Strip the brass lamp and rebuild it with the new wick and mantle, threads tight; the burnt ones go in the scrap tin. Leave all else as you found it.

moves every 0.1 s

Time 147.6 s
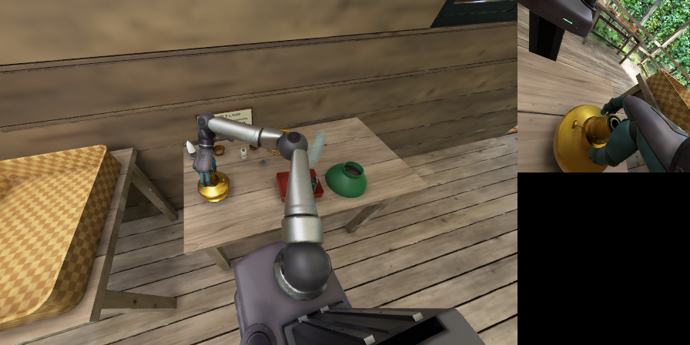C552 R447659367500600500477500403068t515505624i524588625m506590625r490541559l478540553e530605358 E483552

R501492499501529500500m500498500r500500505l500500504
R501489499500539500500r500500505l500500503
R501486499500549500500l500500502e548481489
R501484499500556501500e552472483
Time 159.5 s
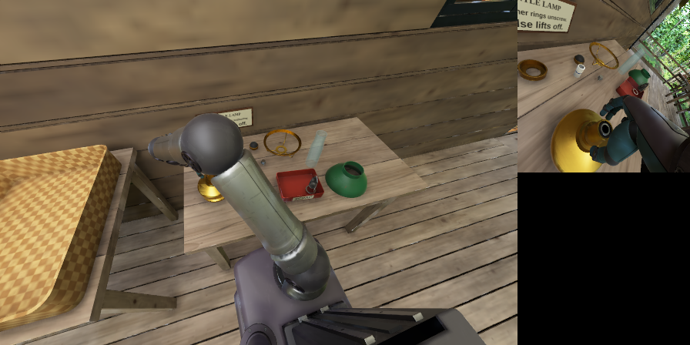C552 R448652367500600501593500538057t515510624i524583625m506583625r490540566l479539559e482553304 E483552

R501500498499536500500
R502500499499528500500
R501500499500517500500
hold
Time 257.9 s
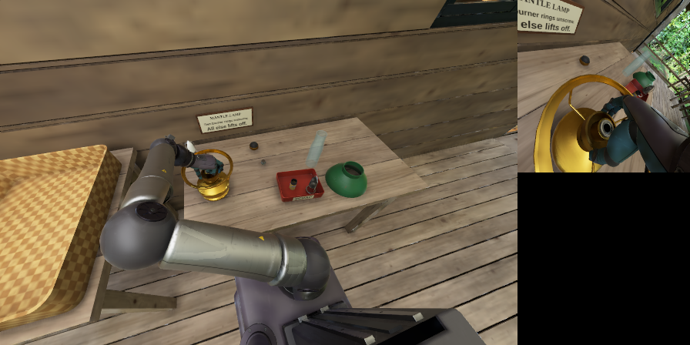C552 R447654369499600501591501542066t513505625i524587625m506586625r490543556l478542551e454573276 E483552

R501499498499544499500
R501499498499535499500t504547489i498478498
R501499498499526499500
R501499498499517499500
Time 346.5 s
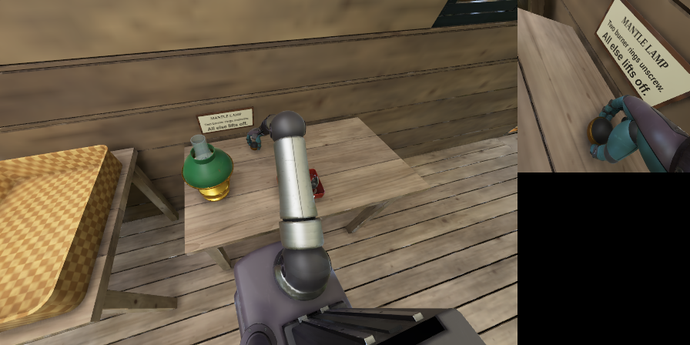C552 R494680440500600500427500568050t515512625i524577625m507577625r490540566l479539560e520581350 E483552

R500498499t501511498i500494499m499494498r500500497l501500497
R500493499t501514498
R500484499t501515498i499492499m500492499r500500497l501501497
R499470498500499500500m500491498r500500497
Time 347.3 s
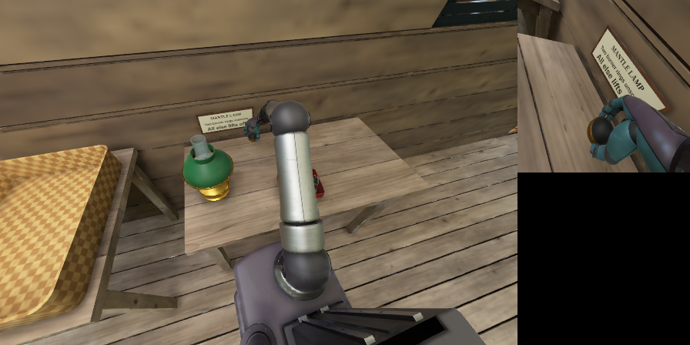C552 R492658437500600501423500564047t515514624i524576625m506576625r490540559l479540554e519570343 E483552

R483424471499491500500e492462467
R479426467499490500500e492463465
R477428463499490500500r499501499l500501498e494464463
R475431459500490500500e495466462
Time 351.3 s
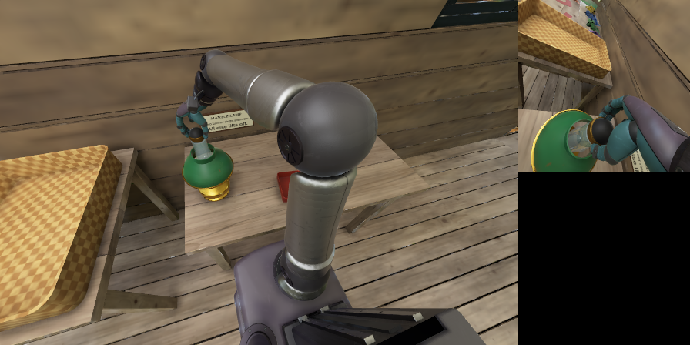C552 R447600368500600500403500524047t515514624i524576625m507576625r490543556l478541551e518535289 E483552

R501507499
R502505499
hold
hold
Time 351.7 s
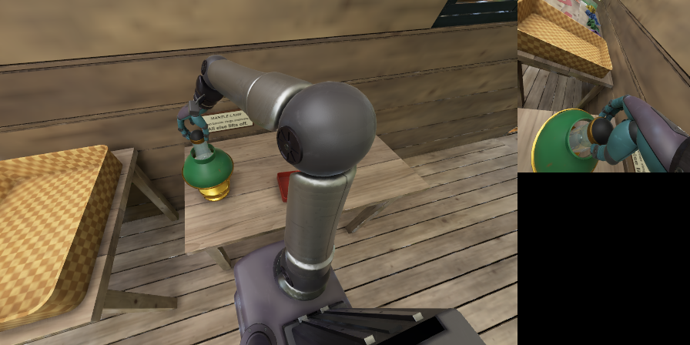C552 R447602368500600500403500524047t515514624i524576625m507576625r490543556l478541551e518535290 E483552

R501499499
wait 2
Rt501508499i499496499m500496499
R502499499500499500500t501500500i500499500m500499500
Rt500498500i500502500m500502500
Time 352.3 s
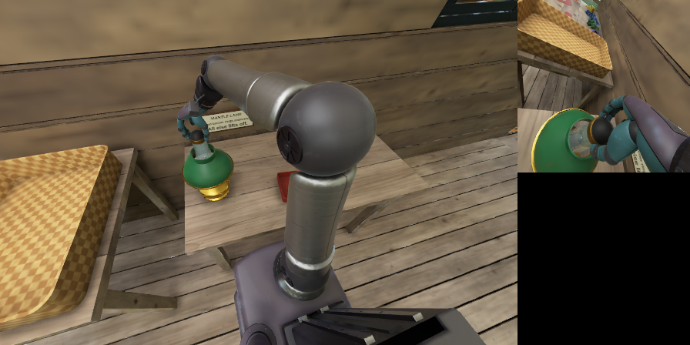C552 R447602368500600500403500524048t516512624i524576625m507576625r490543556l478541551e518535290 E483552

R502498499t500496500i500504500m500505500
R501492499t499491500i500512500m500512500r500499502l500499501
R501484499t500481500i500523500m500522500r500500504l501497503
R501472499t500479499i500524499m500524500r500499504l501498505
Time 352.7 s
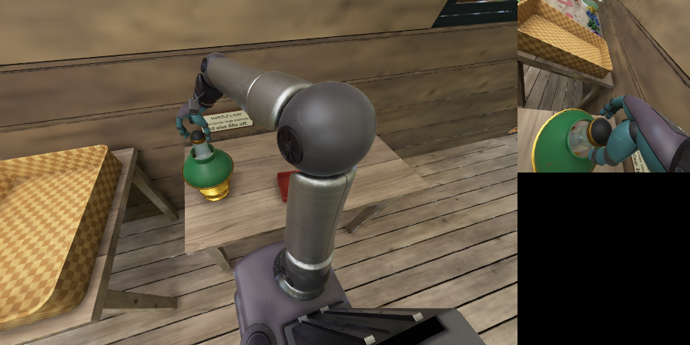C552 R447600368500600500403500523074t515501625i524591626m507590626r490542558l478540552e518535290 E483552

R502461499r500497504
R505448496r500498504l500500502
R509438491r500499505l500500502
R517436482r500501503
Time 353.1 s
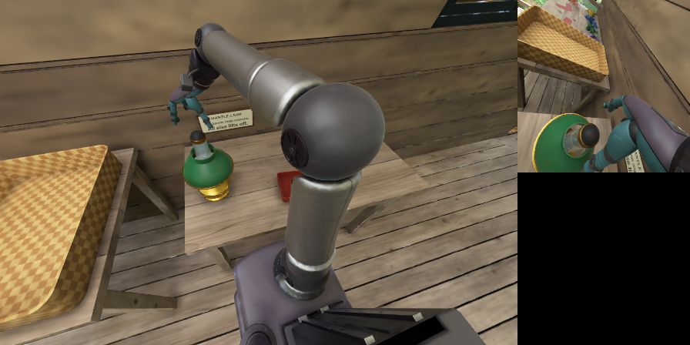C552 R448585367500600500403500524096t515488623i524606624m507606625r490540564l478539556e519534287 E483552

R524442473m499500500r500500502l501500502
R528461470r500500501
R527483471500501500500l500500502
R520504479
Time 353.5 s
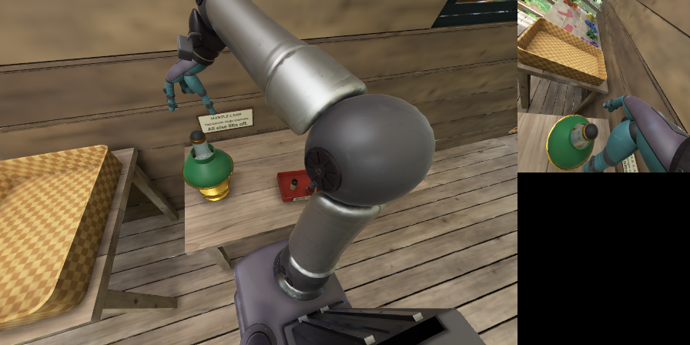C552 R456570359500600500403500524096t515487623i524606624m506606625r490540566l479539559e524533279 E483552

R513515486
R507515493
hold
hold
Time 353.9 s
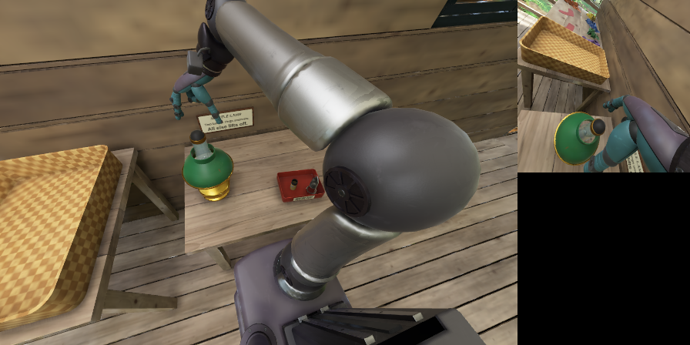C552 R459574355500600500403500524096t515487623i524606624m506606625r490540566l478539559e527532274 E483552

hold
hold
hold
hold
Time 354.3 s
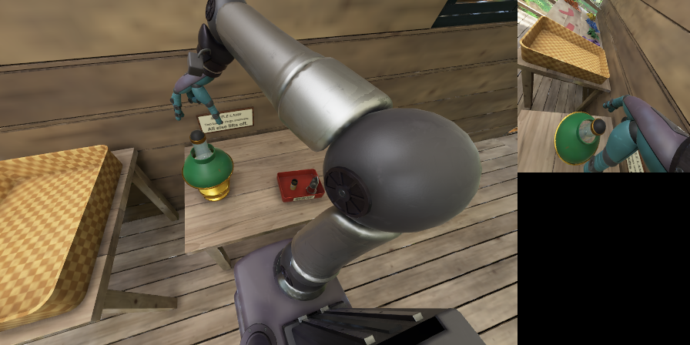C552 R459574355500600500403500524096t515487623i524606624m506606625r490540566l478539559e527532274 E483552

hold
hold
R501499500
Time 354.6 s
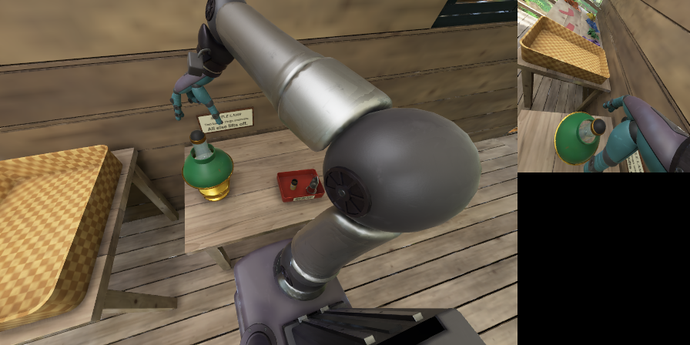C552 R459574355500600500403500524096t515487623i524606624m506606625r490540566l478539559e527532274 E483552

hold
hold
hold
hold
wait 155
done
